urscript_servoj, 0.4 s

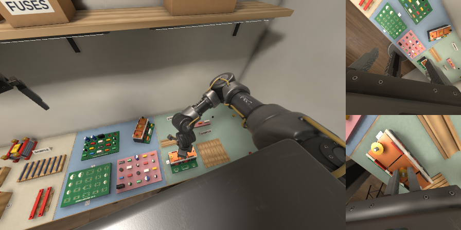R joints 74 21 -120 119 -65 -30 -50, 333 -166 100, 0 0 -100, 82 -57 0, 20. L joints 152 36 -129 120 -70 42 -166, 420 291 558, 0 0 -100, 50 -87 0, 110. Torso joints 926. Base. Head -20 52. Camera 121 -25 794, 58 -21 -79, -34 -94 0
servoj([1.2924, 0.3635, -2.0946, 2.0818, -1.1314, -0.5246, -0.8664]) # right
rq_move(209) # right
servoj([2.6518, 0.6347, -2.2491, 2.0943, -1.2146, 0.7377, -2.8926]) # left
rq_move(0) # left
set_torso([0.926])
set_base([0.000, 0.000, 0.0000])
set_head([-0.3503, 0.9077])

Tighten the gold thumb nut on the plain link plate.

servoj([1.2427, 0.3871, -2.0278, 2.0750, -1.1915, -0.5435, 0.0687]) # right
rq_move(255) # right
servoj([2.6516, 0.6347, -2.2485, 2.0960, -1.2138, 0.7368, -2.8904]) # left
set_base([0.000, 0.000, 0.0001])
